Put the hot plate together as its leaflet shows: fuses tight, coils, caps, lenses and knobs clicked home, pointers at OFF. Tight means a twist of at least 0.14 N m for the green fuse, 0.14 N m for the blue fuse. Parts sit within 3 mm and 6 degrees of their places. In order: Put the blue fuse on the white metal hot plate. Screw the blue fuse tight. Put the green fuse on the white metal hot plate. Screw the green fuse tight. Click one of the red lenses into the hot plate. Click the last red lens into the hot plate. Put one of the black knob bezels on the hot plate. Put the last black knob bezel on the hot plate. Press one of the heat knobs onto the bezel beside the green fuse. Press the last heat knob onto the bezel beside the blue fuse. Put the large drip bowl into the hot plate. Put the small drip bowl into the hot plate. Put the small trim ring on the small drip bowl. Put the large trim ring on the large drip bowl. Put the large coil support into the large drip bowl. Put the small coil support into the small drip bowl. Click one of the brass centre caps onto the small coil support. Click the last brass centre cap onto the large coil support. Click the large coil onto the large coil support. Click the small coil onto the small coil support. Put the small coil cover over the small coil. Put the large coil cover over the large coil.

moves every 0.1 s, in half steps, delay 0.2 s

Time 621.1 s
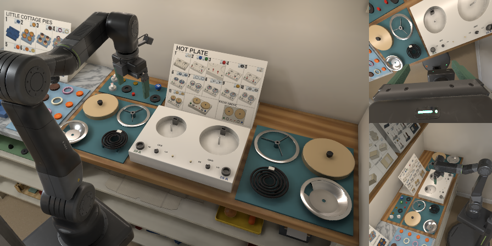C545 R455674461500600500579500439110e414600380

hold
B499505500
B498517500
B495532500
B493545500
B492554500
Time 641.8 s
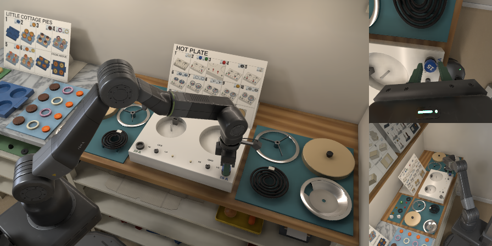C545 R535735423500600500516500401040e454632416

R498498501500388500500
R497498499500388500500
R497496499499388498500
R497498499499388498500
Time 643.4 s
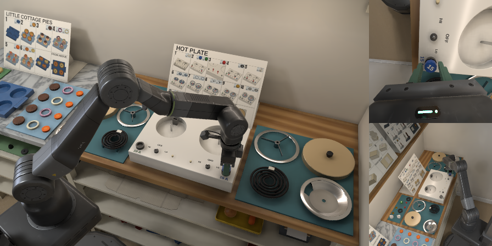C545 R536735423499600500514500599040e454632416

R497496499501502497460
hold
R496498500500500500500
hold
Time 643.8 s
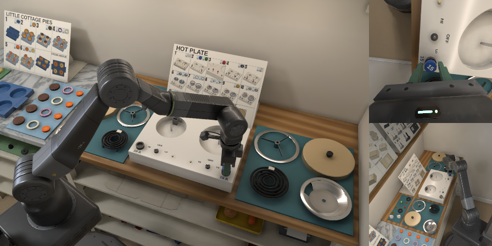C545 R536735423500600500515500599040e454632416

hold
hold
R497498499500524500500
R497498499500568500500
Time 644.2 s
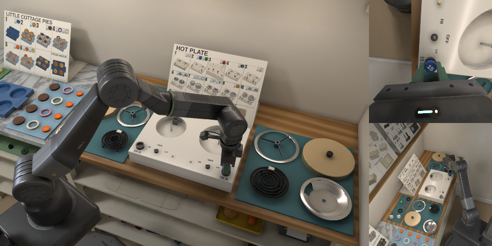C545 R535735423500600500515500599030e454632416

R497500499500600500500
R497500499500612500500
R497500499500612500500
R497500499500612500500
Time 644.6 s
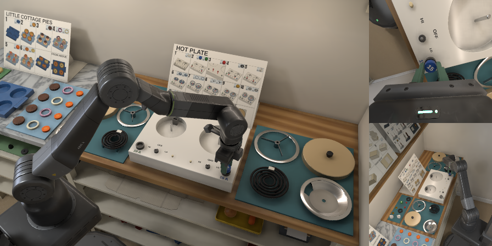C545 R535735423500600500571500571030e454632416

R497500499500612500500
R497500497500614500500
R497500497500612500500
R497500497500612500500
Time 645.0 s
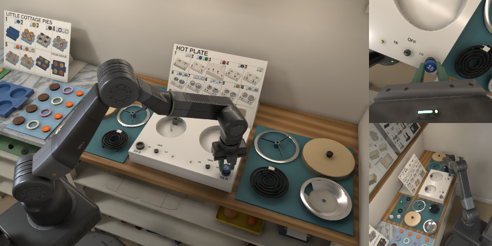C545 R536735423500600500599500485030e454632416

R495500498500612500500
R495500498500612500500
R495500498500612500500
R495500498500614500500
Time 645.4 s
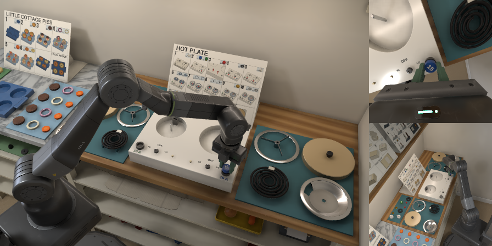C545 R536735423500600500556500417030e454632416

R495500498500614500500
R495500498500612500500
R495500498500612500500
R496500500500612500500
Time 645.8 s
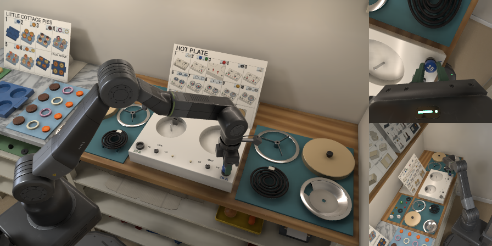C545 R536735423500600500486500401030e454632416

R494500500500612500500
R494500500500612500500
R496500500500612500500
R496500500500612500500
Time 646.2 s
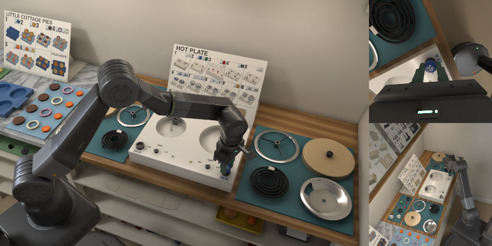C545 R536735423500600500412500452030e454632416

R496500500500612500500
R496500502500612500500
R496500502500612500500
R496500502500612500500
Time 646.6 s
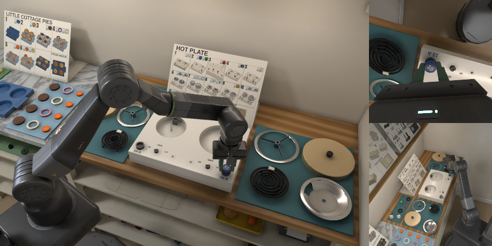C545 R536735423500600500402500522030e454632416

R496500502500604500500
R498500501500588500500
R498500501500560500500
R498500501499528498500
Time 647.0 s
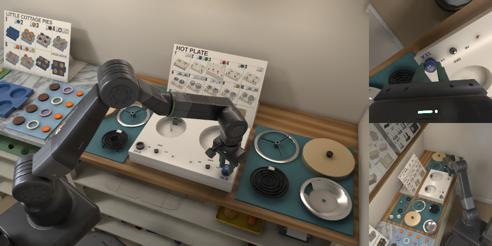C545 R535736423499600500448500586030e454632416

hold
hold
R498500501500498500514
R498500501500498500510
hold
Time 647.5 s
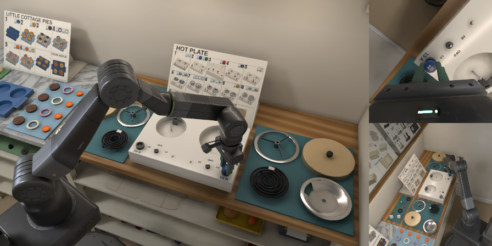C545 R535736423500600500455500589030e454632416

R497498499
R497496499499492498500
R497496499500454500500
R497498499500412500500
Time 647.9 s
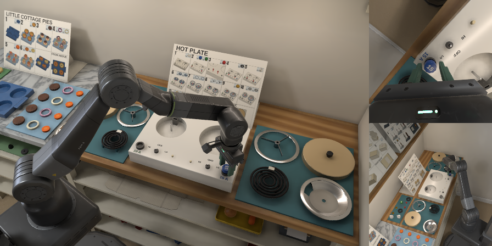C545 R536736423500600500452500588040e454632417

R497498499500392500500
R497498499500388500500
R498498501500388500500
R497498499500388500500
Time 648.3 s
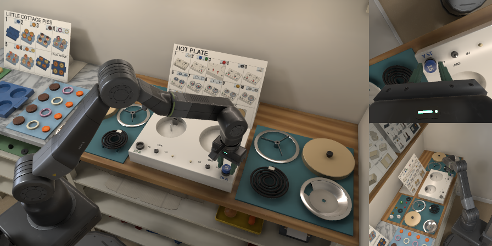C545 R535736423500600500410500544040e454632417

R496498500500388500500
R496498500500388500500
R498498501500388500500
R498498501500388500500
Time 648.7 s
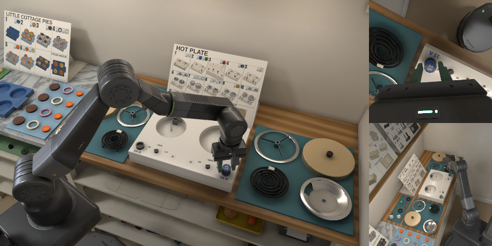C545 R535736423500600500411500454040e454632417

R497498499500388500500
R497498499500388500500
R497496499500388500500
R497498499500388500500
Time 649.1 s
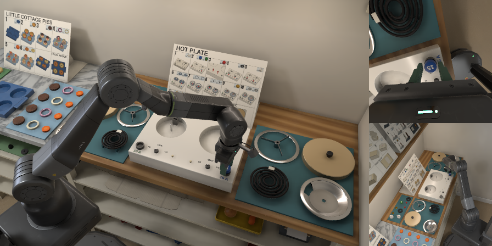C545 R536736423500600500464500407040e454632416

R497498499500388500500
R496498500498388501500
R496498502498388501500
R498498501500388500500
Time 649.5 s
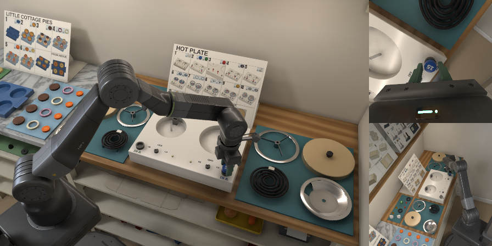C545 R535736423500600500554500416040e454632416

R497498499500388500500
R497498499500388500500
R498498501500386500500
R498498501500386500500
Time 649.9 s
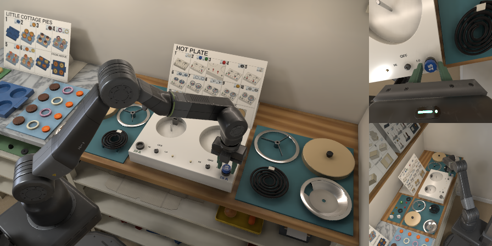C545 R535736423500600500598500482040e454632416

R497498499500388500500
R497496499502388499500
R497496499502388499500
R497498499499392498500
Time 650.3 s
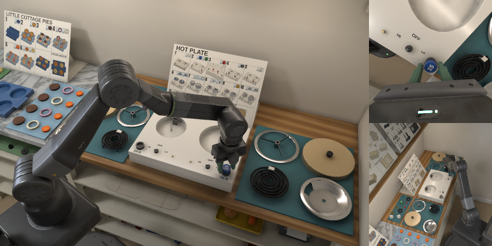C545 R535736423499600500579500561040e454632416

R498498501499406498500
R496498502500426500500
R496498500500456500500
hold
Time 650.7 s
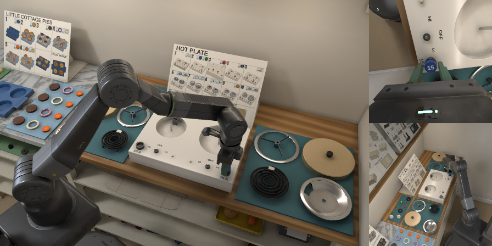C545 R536736423500600500522500598040e454632416

hold
R497498499500502500460
hold
R497498499500500500500
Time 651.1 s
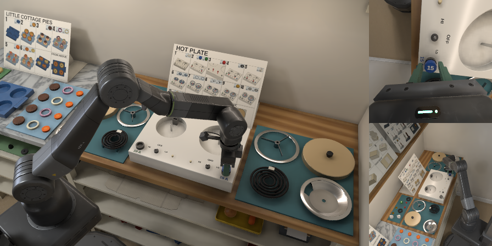C545 R535736423500600500515500599040e454632416

hold
hold
hold
R497498499500508500500
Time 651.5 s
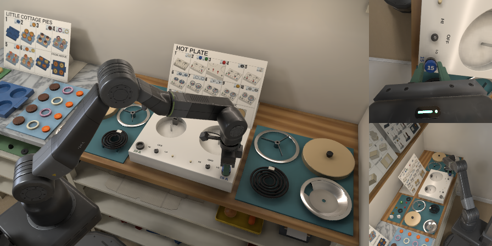C545 R535736423500600500515500599030e454632416

R497498499500546500500
R497498499500588500500
R497498499500608500500
R497498499500612500500
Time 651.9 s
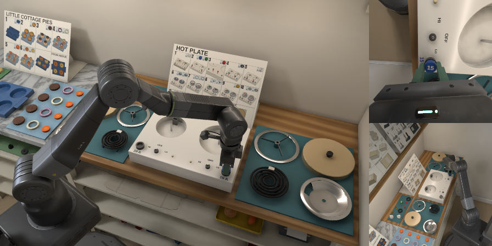C545 R535736423500600500537500593030e454632416

R497498499500612500500
R497498499500612500500
R497498499500612500500
R497498499500612500500
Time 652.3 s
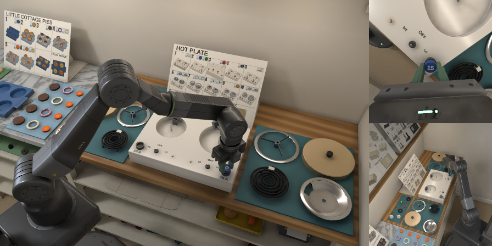C545 R536736423500600500597500526030e454632416

R497498497500612500500
R497498497500612500500
R495498498500612500500
R495498498500612500500
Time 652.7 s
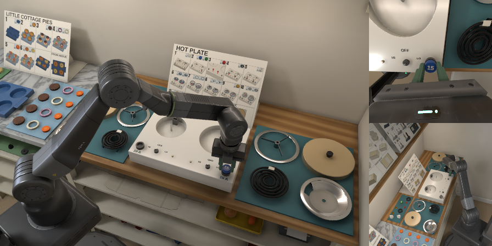C545 R536736423500600500590500456030e454632416

R495498498500612500500
R495498498500614500500
R495498498500614500500
R496498500500612500500
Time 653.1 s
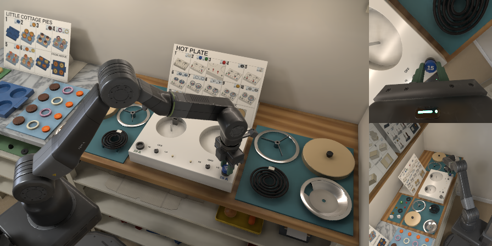C545 R536736423500600500517500402030e454632416

R496498500500612500500
R496498500500612500500
R496498500500612500500
R496498500500612500500
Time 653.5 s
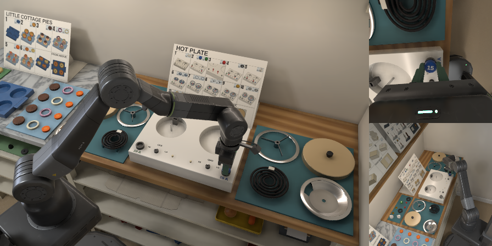C545 R536736423500600500439500421030e454632416

R496500500500612500500
R496500500500612500500
R496498500502612499500
R496500502502612499500
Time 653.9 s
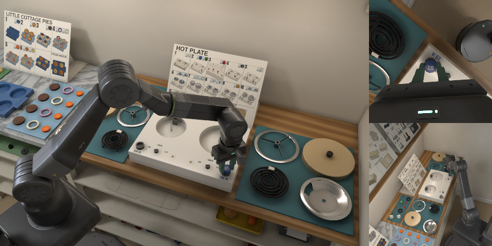C545 R536736423500600500400500491030e454632416

R496500502500612500500
R496500502500610500500
R496500502500596500500
R498498501500576500500
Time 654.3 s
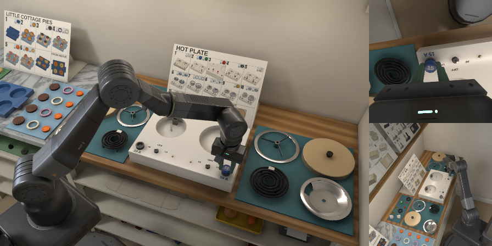C545 R535736423500600500426500567030e454632416

R498498501500542500500
R497498499500514500500
hold
hold
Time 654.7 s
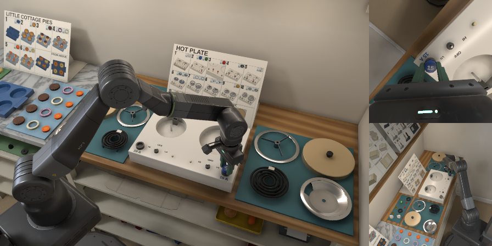C545 R535736423500600500454500589030e455632416

R498498501500500500515
R498498501500500500510
hold
hold
hold
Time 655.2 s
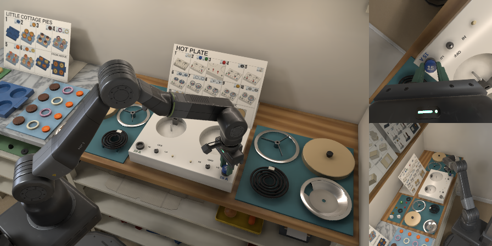C545 R536736423500600500454500589045e455633417

hold
hold
hold
R497498499500478500500
R497498499500438500500
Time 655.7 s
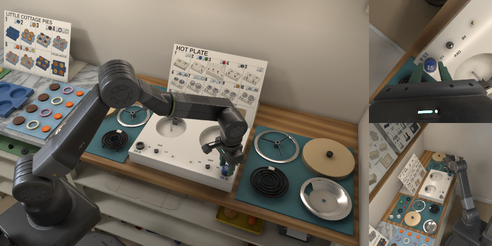C545 R536736423500600500452500588040e455633417

R497498499500410500500
R496498500500400500500
R496498500500398500500
R498498501502398499500
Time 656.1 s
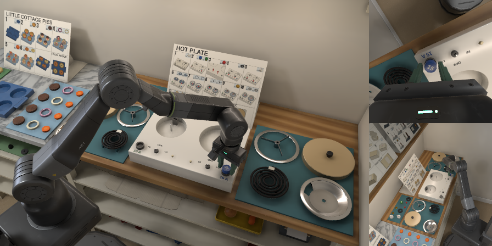C545 R535736423499600500413500549040e455633417

R498498501502400499500
R497498499500400500500
R497498499500398500500
R497498499500398500500
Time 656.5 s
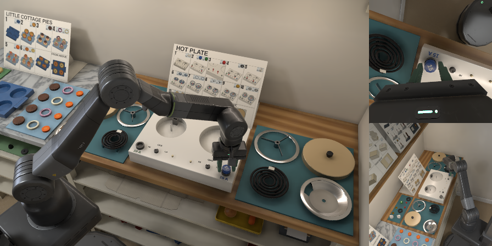C545 R535736423500600500405500468040e455632416

R497498499500398500500
R496498500500398500500
R496498502500406500500
R498498501500418500500
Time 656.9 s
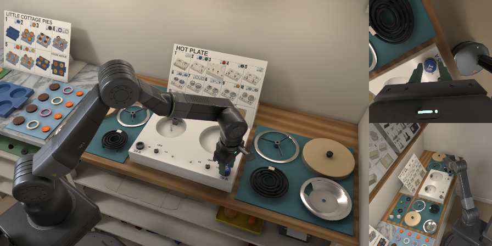C545 R535736423500600500445500416040e455632416

R497498499500442500500
R497498499499474498500
R497496499499494498500
hold
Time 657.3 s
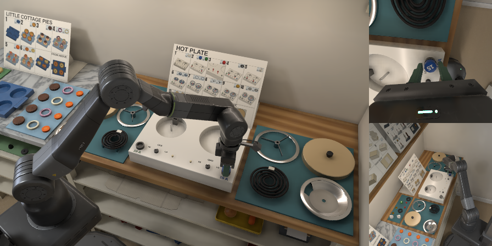C545 R536736423500600500485500401040e454632416

R497498499500500500460
hold
hold
hold
hold
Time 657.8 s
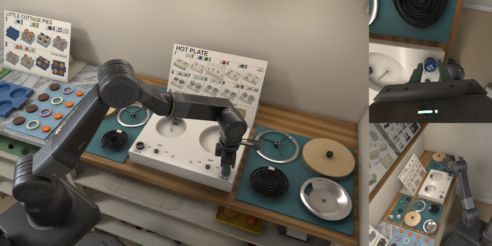C545 R536736423500600500485500401032e454632416

hold
R497498499500520500500
R497498499500558500500
R497498499500584500500
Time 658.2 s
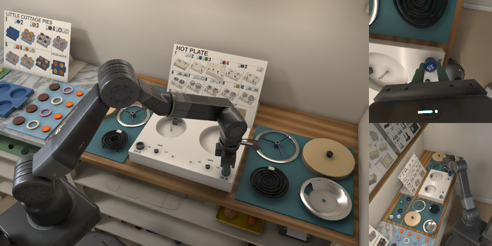C545 R536736423500600500480500402030e454632417

R497498499500592500500
R497498499500594500500
R497498499500594500500
R497498499500594500500
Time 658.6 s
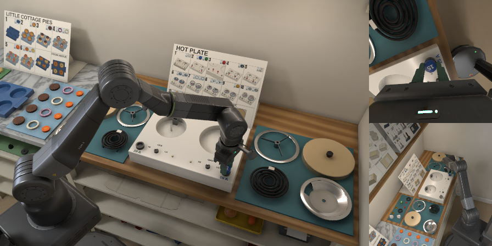C545 R536736423500600500424500434030e455633417

R497498499500594500500
R497498499500588500500
R497498499500578500500
R496498500500566500500
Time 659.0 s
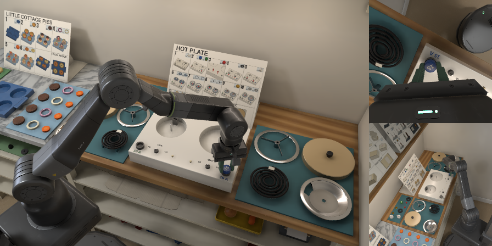C545 R536737423500600500400500503030e455633417

R496498500499556498500
R496498500500544500500
R496498500500536500500
R496498500500526500500
